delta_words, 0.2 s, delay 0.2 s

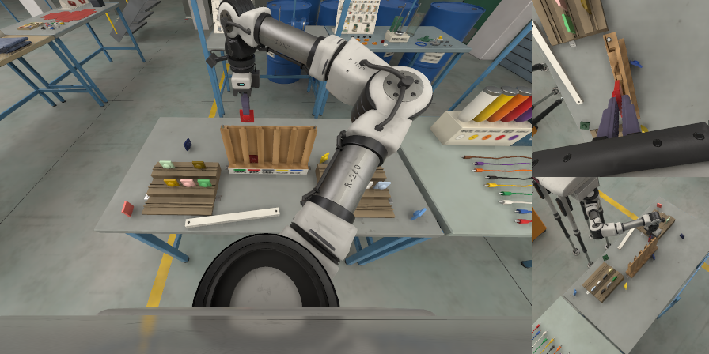R -63 337 510, -1 100 0, 2 0 100, 7. Base. Head 0 54. Camera 645, 0 81 58, 100 0 0

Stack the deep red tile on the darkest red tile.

R right 12 down 17 away 2 tipaway 0 close 7 B500500500
